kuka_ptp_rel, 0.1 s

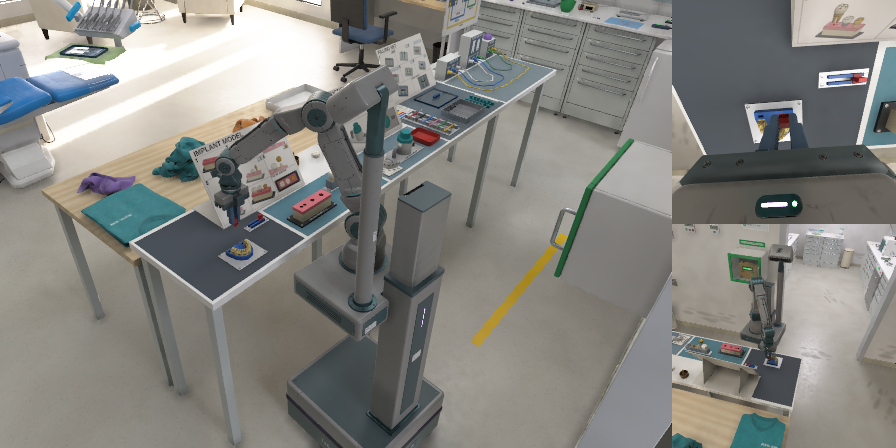R joints -24 19 11 112 -5 50 33, 432 248 110, 0 0 -100, 9 -100 0, 14. Torso joints 502. Base. Camera -815 1037 1179, 56 -57 -60, -70 -71 3

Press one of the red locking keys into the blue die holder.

PTP_REL {A1 -1.56, A2 1.36, A3 0.16, A4 -0.01, A5 -0.53, A6 -1.31, A7 2.06}
GRIP(0.0)
